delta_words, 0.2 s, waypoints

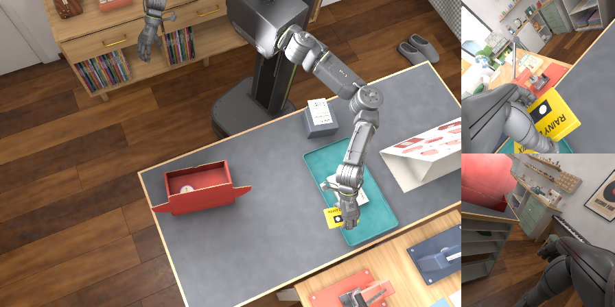R -276 1279 929, 8 97 -21, -50 -15 -85, 79, tips 12 -7 104, 18 84 106, 4 85 106, -10 86 102, -23 85 87. L 425 1327 280, 1 100 0, -26 1 97, 65, tips 13 0 105, 18 -77 105, 3 -79 105, -11 -79 102, -23 -76 91. Base. Camera 1440, 2 93 36, 100 -3 0

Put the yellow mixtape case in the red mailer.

R right 0 ccw 1 open 1i500501500m499501500r500500500l500500500 L left 80 up 6 away 21 cw 2 close 15t500477499i499512500m500505499r500504500l500500500 B500500500
